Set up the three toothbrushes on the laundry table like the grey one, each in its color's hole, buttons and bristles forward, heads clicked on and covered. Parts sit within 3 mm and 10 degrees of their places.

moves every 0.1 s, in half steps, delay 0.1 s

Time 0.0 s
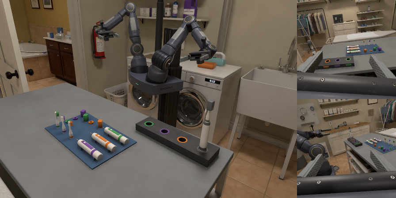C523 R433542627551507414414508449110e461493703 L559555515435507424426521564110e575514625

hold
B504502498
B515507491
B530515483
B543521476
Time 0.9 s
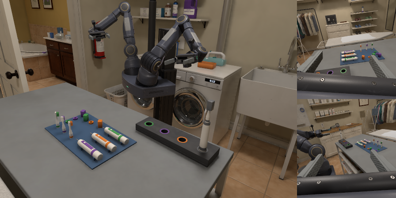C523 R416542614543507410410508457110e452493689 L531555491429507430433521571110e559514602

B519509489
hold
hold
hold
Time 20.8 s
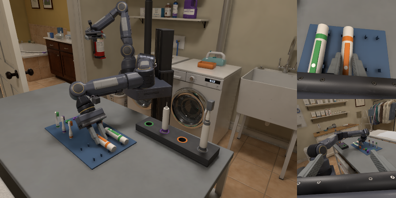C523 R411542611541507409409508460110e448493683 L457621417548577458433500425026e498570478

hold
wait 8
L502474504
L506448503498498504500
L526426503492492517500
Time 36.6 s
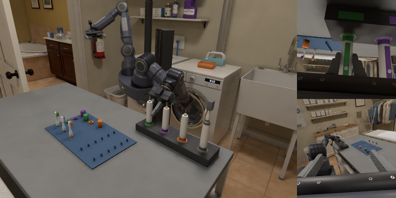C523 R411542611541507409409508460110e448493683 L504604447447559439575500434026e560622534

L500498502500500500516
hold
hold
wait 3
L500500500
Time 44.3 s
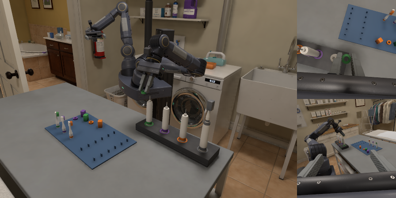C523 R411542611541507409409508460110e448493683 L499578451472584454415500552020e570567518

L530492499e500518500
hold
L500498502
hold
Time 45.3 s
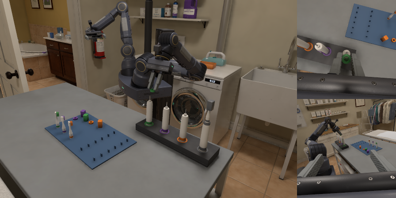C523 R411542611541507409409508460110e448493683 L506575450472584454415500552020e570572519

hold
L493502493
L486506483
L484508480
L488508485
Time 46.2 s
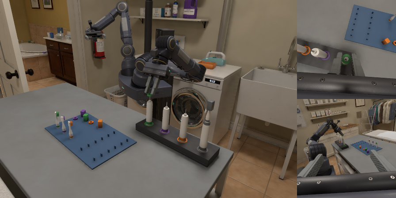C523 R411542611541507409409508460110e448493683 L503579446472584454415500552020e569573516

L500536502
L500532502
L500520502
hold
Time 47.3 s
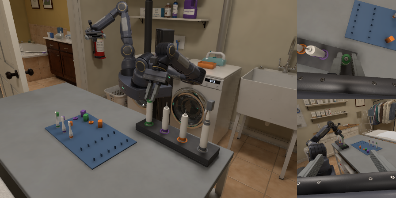C523 R411542611541507409409508460110e448493683 L504586446472584454415500552021e570577518

hold
hold
hold
L505478512
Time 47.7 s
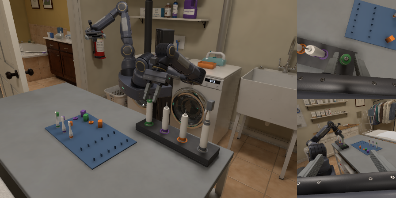C523 R411542611541507409409508460110e448493683 L504587446472584455415500552035e570578518

L508456523e507482507
L495440529e500470496
L471442529
L430472525500498500500
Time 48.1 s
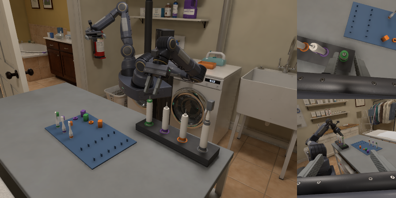C523 R411542611541507409409508460110e448493683 L503578450472584454415500552035e570574518

L396508523500496500500
L376534521
L376540521500498500500e443488434
L379540521498498500500e432492431
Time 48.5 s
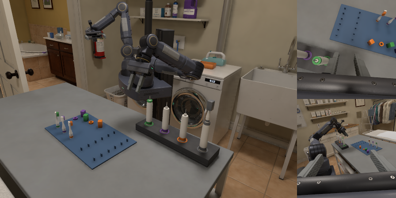C523 R411542611541507409409508460110e448493683 L482580455473584454414500551035e563568509

L379540521498496500500
L379542521
L377544521500498502500e407494433
L381544520500496502500e401500438
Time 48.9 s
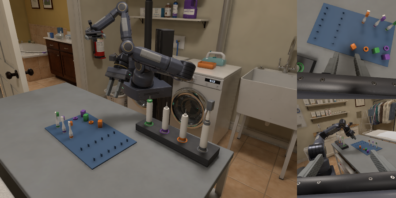C523 R411542611541507409409508460110e448493683 L458589458474584453413501549035e549565495

L381546520e390504443
L381548520500498500500e384510450
L381552520500498500500
L389558520
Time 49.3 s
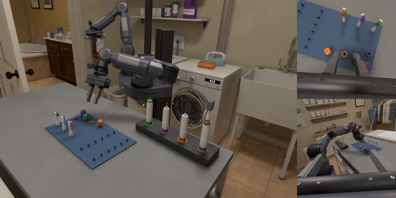C523 R411542611541507409409508460110e448493683 L433599462475584452412500547035e526566483

L395564519500496502500
L423570514e420542486
Re502502500 L451572509e449550495
L478562504
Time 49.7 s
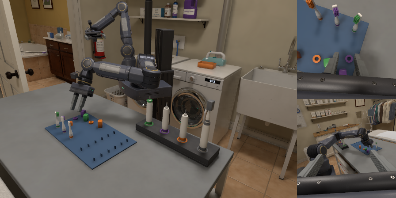C523 R410542611541507409409508460110e448493683 L414613465476584452410500545035e505571478

L494546503
L502524502
hold
hold
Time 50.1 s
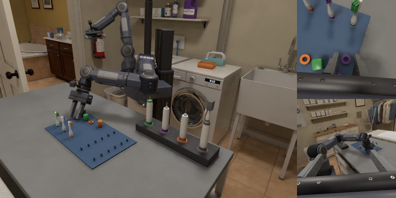C523 R411542611541507409409508460110e448493683 L412622465476584452411500545035e503577478

hold
hold
hold
L502498502
L504498502
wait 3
L500498502498500500465
hold
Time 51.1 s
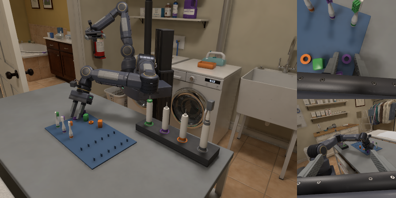C523 R411542611541507409409508460110e448493683 L412622465476584452411500545035e503577478

hold
hold
hold
hold
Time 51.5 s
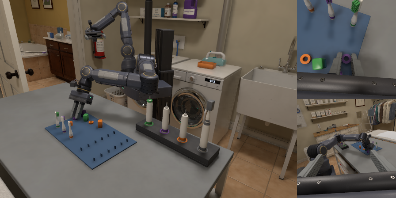C523 R411542611541507409409508460110e448493683 L412622465476584451411500545020e503577478

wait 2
L502472502
L508446499
L530422495e524462500
Re494496501 L557414486e553458507
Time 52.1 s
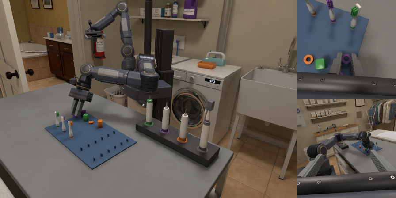C523 R411542611541507409409508460110e448493683 L413616465475584451411500545020e503574478

L584412479500502500500e584456513
L602424473502504500500e603462523
L616432470e612474533
L619442469500502500500e611486541
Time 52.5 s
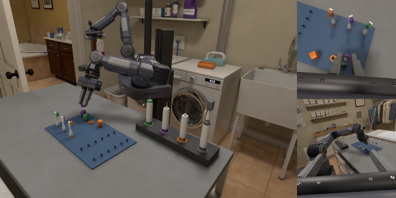C523 R411542611541507409409508460110e448493683 L428600461475584452411500546020e519566481

L623448469e612494549
L623454467500504498500
L627456467
L625460467500502500500
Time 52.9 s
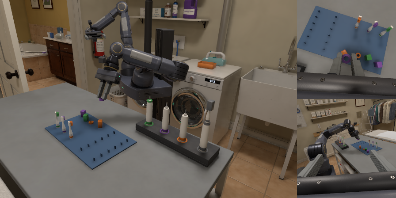C523 R411542611541507409409508460110e448493683 L453589454474584453412500548020e542564491

L625462467500502500500e579518562
L627464467500502500500e569520561
L627466467500502500500e556518556
L627468467500502500500
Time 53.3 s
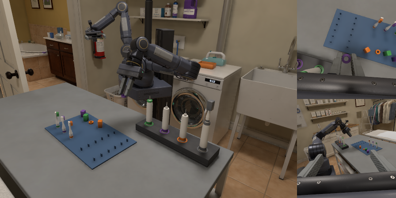C523 R411542611541507409409508460110e448493683 L478581447473584453413499550020e558566504

L631470466500502498500
L627474469500502498500
L619480469500502500500
L604490473500502500500
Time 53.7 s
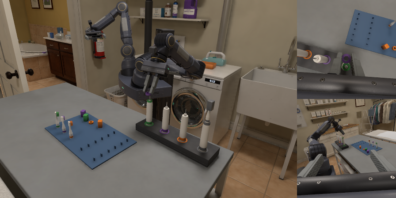C523 R411542611541507409409508460110e448493683 L505575440472584454414499551020e567568514

L582502479e512516517
L557510486
L529508493
hold
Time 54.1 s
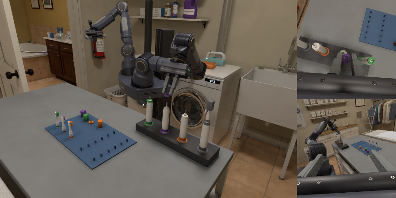C523 R411542611541507409409508460110e448493683 L522575436471584454415499552020e570570519

hold
hold
hold
hold
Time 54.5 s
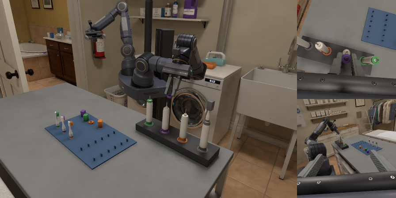C523 R411542611541507409409508460110e448493683 L524575435472584454414499552020e570571519

L496498502
hold
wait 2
L493502491
L486504481498502500500
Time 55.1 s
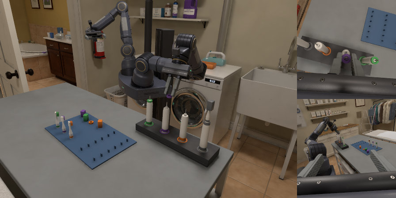C523 R411542611541507409409508460110e448493683 L523575435472584454414499552020e570570519

L484508480
L488510485
L495512494
L498516500
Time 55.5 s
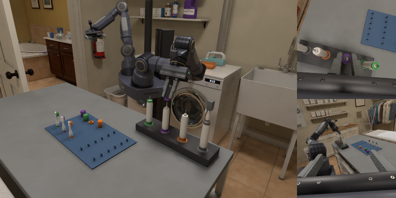C523 R411542611541507409409508460110e448493683 L521577432471584454415500553020e569571516

L500524502
L500530500
L500534502
L500532502
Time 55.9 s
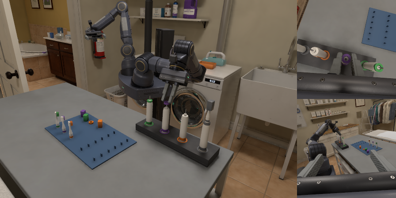C523 R411542611541507409409508460110e448493683 L521582431471584454415500552020e569574517

L500520502
hold
hold
hold
